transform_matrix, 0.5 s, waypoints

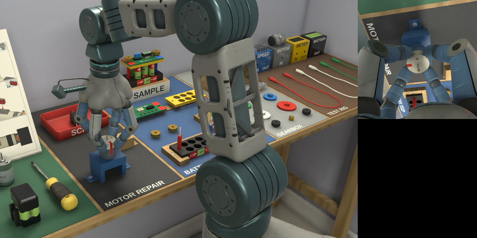R 580 65 93, 0 0 -100, 53 -85 0, 33, tips 0 -25 157, 26 0 157, 0 27 157, -26 0 158. Base. Camera -145 540 639, 63 -60 -49, -67 -74 5
matrix: 0.850 0.527 0.002 0.580 0.527 -0.850 0.000 0.065 0.002 0.001 -1.000 0.093; gripper: 0.033; thumb: 0.000 -0.025 0.157; index: 0.026 0.000 0.157; middle: 0.000 0.027 0.157; ring: -0.026 0.000 0.158
base: 0.000 0.000 0.000

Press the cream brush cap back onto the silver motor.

matrix: 0.840 0.521 0.150 0.574 0.526 -0.851 0.012 0.064 0.133 0.069 -0.989 0.141; gripper: 0.081; thumb: 0.000 -0.049 0.157; index: 0.049 0.000 0.158; middle: 0.000 0.050 0.158; ring: -0.049 0.000 0.158
